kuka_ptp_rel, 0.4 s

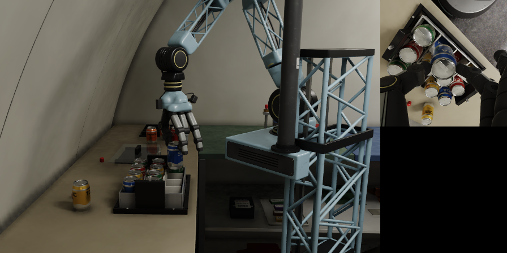R joints 0 22 74 131 -28 47 -84, 246 402 1026, -3 -1 -100, -100 5 3, 42, tips 0 -34 176, 30 95 176, 0 32 178, -30 94 176. Torso joints 495. Base. Camera -753 1198 1362, 74 -64 -22, -65 -76 0

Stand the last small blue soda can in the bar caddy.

PTP_REL {A1 -7.17, A2 3.12, A3 -7.69, A4 2.39, A5 -6.52, A6 -5.53, A7 5.06}
GRIP(27.6)
